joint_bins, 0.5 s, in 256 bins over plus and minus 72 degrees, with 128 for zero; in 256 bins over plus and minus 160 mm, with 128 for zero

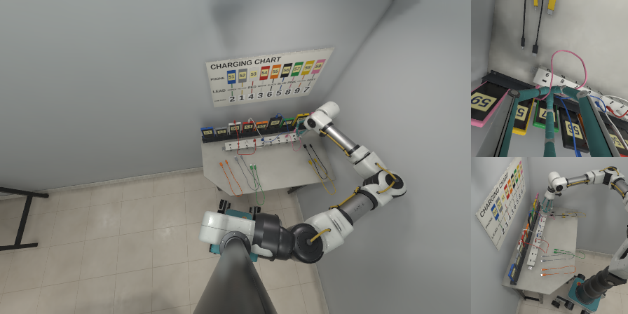R joints 84 54 -91 101 84 -73 -59, 633 -270 120, 15 14 -98, -27 96 10, 0, tips 0 -5 201, 4 3 201, -4 3 201. Torso joints 430. Base. Camera 38 2 1080, 35 8 -93, 20 -98 -1

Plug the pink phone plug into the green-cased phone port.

125 134 127 135 126 130 129 13 128 128 128 128 128 128 128 128 128 128 128 128 128
